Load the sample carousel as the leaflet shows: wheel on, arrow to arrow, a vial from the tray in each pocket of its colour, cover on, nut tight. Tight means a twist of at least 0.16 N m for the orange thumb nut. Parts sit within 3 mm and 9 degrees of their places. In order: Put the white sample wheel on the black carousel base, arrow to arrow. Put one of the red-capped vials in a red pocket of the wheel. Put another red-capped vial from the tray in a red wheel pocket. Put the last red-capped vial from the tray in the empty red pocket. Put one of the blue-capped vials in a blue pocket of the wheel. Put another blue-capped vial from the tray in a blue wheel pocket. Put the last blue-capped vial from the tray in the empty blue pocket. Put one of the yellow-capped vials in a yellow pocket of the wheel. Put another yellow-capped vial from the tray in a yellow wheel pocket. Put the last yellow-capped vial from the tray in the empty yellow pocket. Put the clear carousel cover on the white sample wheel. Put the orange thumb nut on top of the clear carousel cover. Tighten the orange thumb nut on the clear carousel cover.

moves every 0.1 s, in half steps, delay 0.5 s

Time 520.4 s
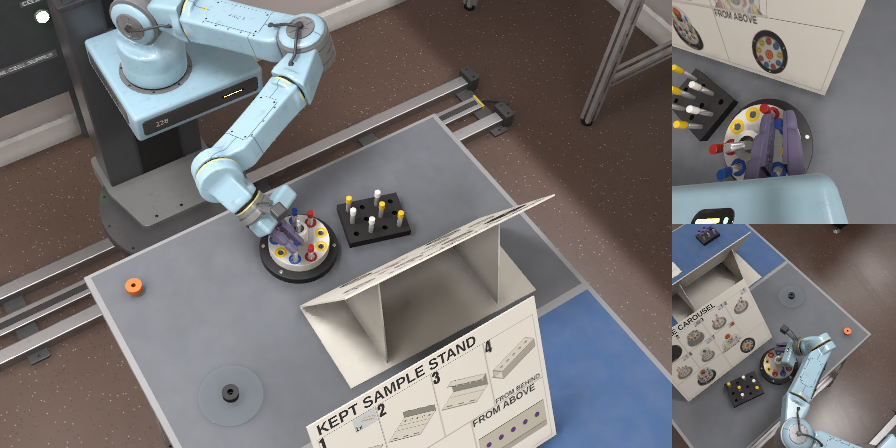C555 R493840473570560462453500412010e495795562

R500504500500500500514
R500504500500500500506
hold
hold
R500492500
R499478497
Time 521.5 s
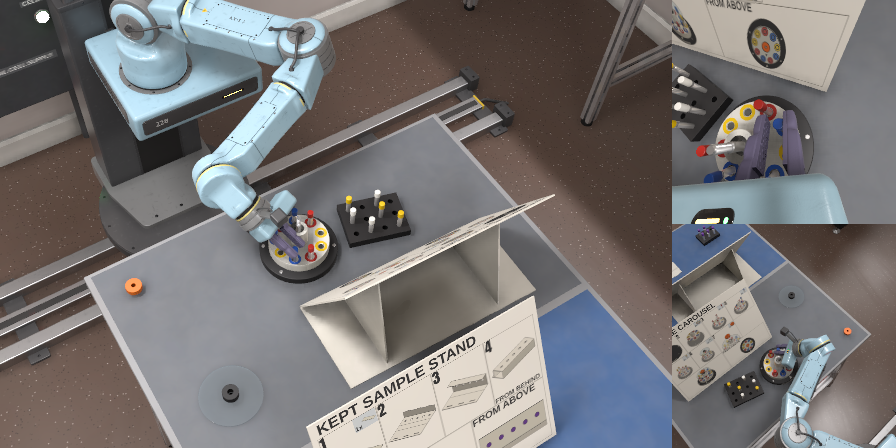C555 R493843473570560462453500412016e496797562

R560506575500518500500e547534615
R562516580498520499500
R561522577498520499500
R553528570500520500500e522550613
R544530560500516500500e514552597
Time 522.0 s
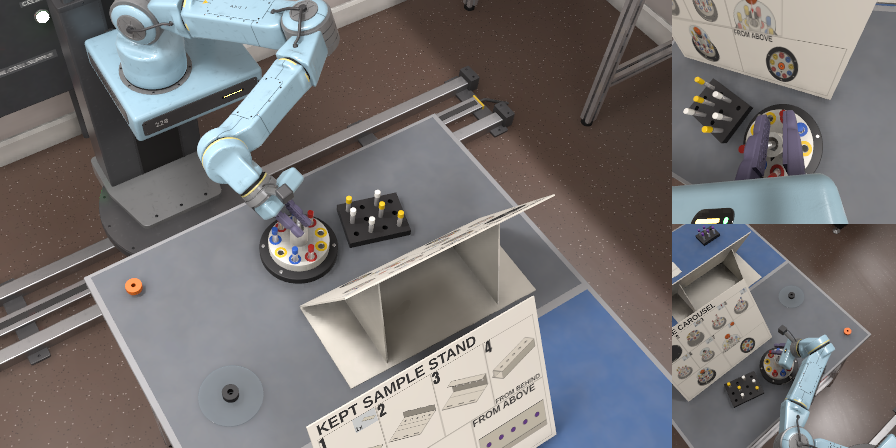C555 R497830478569560459448501414016e499791571

R532528542500510500500e507544566
R517522522500506500500
R504516506
R502510501
hold
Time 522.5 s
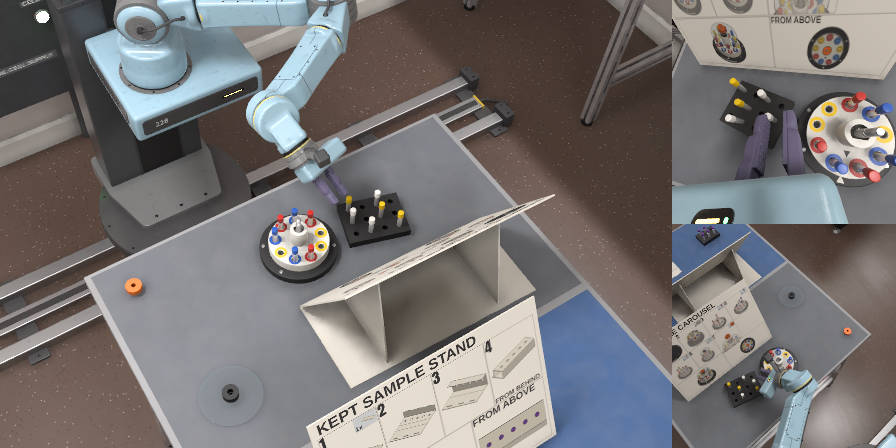C555 R513835499560560447434500425016e508802603

hold
hold
hold
hold
hold
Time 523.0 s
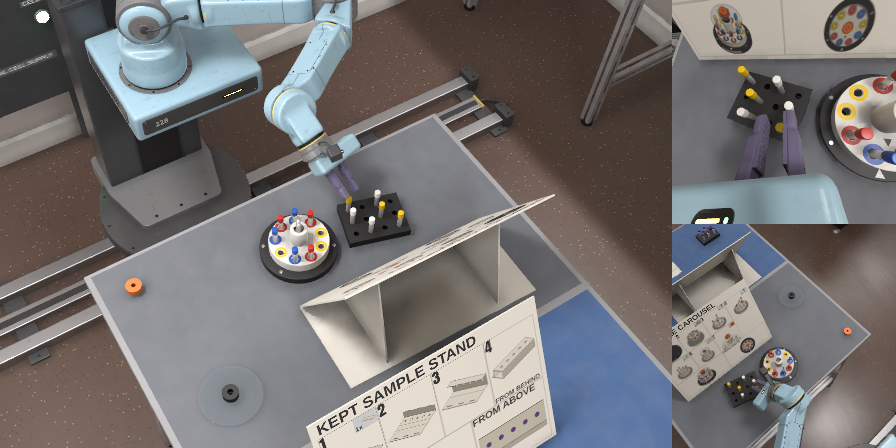C555 R518840505557560444430500429016e509809612

R499510502
R500518504
R503524503
R503524503
R501518503
R501512503
hold
R502504501
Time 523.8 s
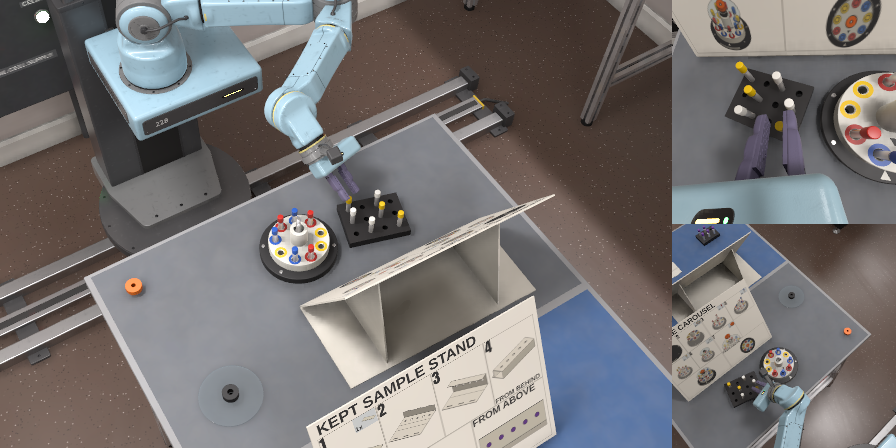C555 R518843505557560444430500429016e509810613

R500502500500500500484
hold
R500500500
Re500508500
hold
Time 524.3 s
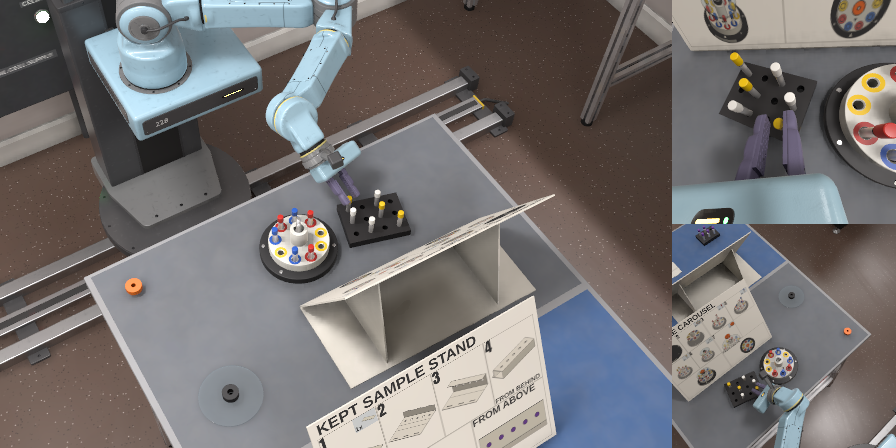C555 R518847506557560444430500429016e510814613

hold
hold
hold
R500484500
R498464499
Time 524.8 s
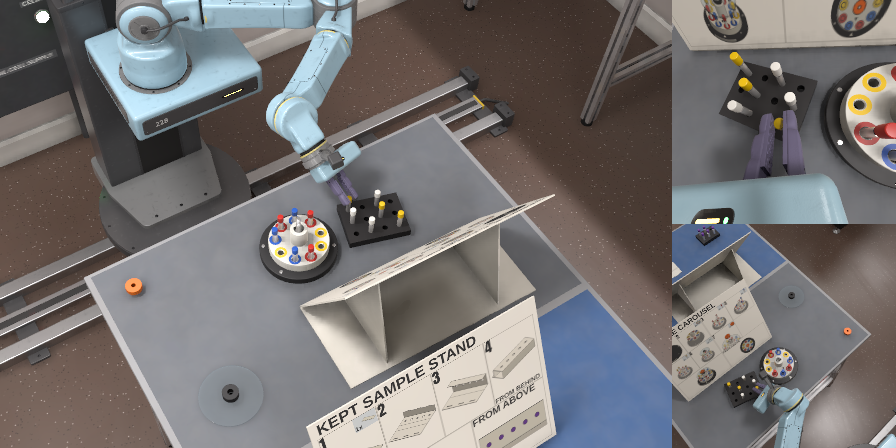C555 R518847506557560444430500429010e510814613

R495440496e498450499
R488424486500502500500e495444485
R470440462500508500500
R452470439500512500500
R447498430500512500500
R448510437500512500500e496512436
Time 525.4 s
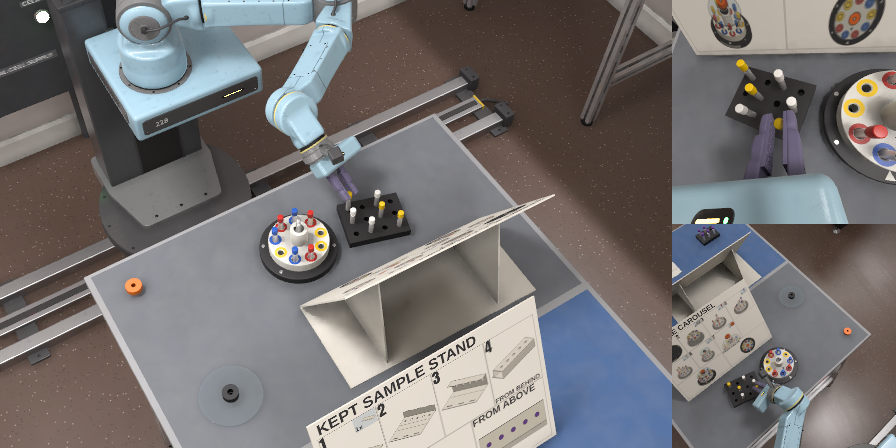C555 R518841506557560444430500429010e509811613

R469520461500508500500e499522461
R487520484
R495512496
R499508497
hold
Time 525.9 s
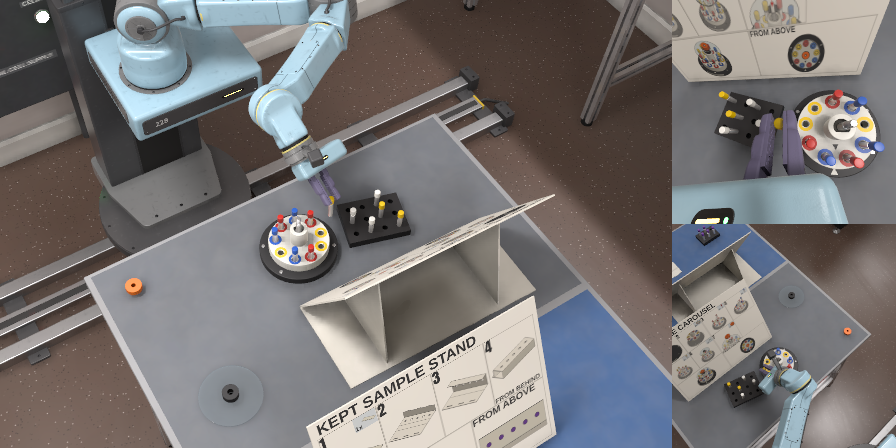C555 R507832492552560439424500435010e508801602

hold
hold
hold
hold
R498512499
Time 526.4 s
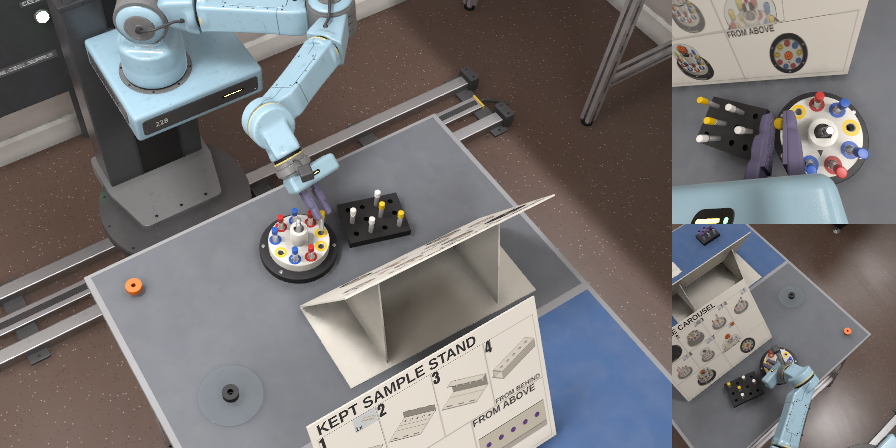C555 R505835488550560438422500437010e508805596

R496522498
R498530499
R500530500
R500524500
R500516500e501520498
R500508500
hold
R500502500
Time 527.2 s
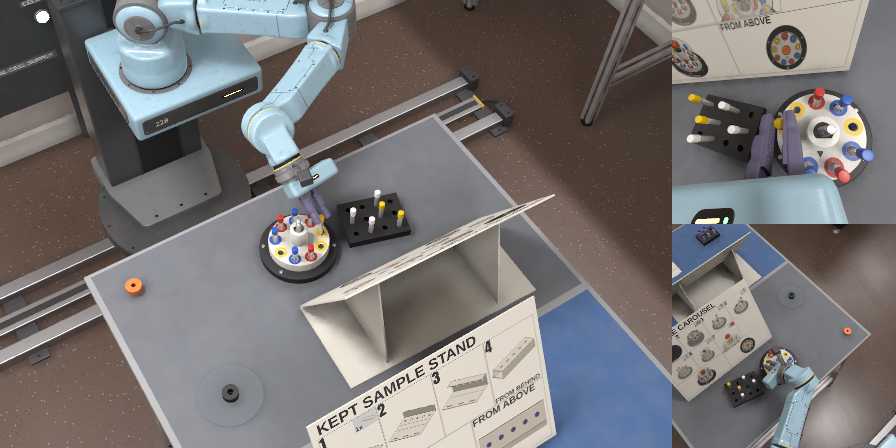C555 R504839488550560438422500437010e508807596

hold
R500502500499500502515
R500502500500500500506
R500500500500500500500
hold
R500498500
